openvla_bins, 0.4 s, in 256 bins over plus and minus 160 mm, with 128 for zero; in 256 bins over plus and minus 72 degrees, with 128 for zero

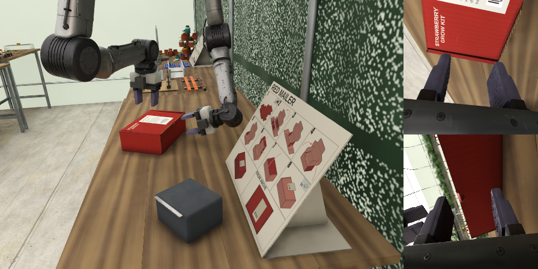R -53 -39 1144, -90 17 39, 30 91 29, 52. L -194 -118 1057, -3 91 41, 95 15 -27, 50. Base. Camera 1277, -4 -92 -39

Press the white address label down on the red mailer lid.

144 80 101 124 133 116 163 122 125 117 128 128 128 163 128 128 128
